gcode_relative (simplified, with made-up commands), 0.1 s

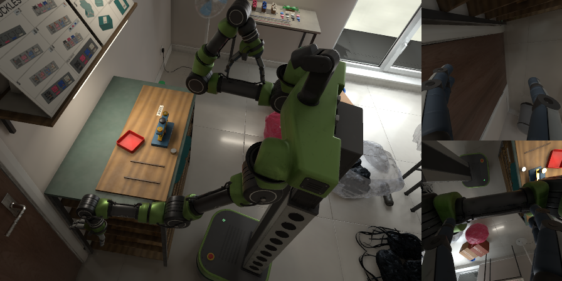R 270 -207 1436, 0 0 -100, 100 0 0, 126, tips 0 -75 146, 12 74 147, -12 74 147. L 688 443 846, 45 16 -88, -89 4 -45, 126, tips 0 75 145, 12 -74 147, -12 -74 147. Base. Camera 151 719 2082, 14 -63 -76, -93 -35 11

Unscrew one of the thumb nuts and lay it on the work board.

T1 G91 G1 X0.0 Y-0.1 Z9.5
T2 G91 G1 X0.0 Y0.0 Z9.5
